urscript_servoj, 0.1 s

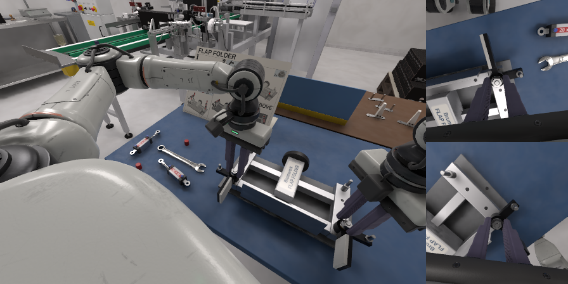R joints 85 14 -80 87 -96 98 109, 462 -20 88, 0 0 -100, -60 -80 0, 24. L joints 91 60 -89 120 -88 92 -110, 389 251 88, 0 0 -100, -17 98 0, 24. Torso joints 356. Base. Camera 127 61 482, 50 54 -67, 73 -68 0
servoj([1.4795, 0.2452, -1.4014, 1.5267, -1.6669, 1.7143, 1.9068]) # right
rq_move(207) # right
servoj([1.5967, 1.0528, -1.5447, 2.0985, -1.5377, 1.6045, -1.9199]) # left
rq_move(207) # left
set_torso([0.356])
set_base([0.000, 0.000, 0.0000])

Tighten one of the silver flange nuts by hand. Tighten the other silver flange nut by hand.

servoj([1.4850, 0.2461, -1.4171, 1.5291, -1.6607, 1.7003, 1.4567]) # right
servoj([1.5948, 1.0518, -1.5514, 2.0985, -1.5432, 1.5990, -1.4654]) # left
set_torso([0.359])
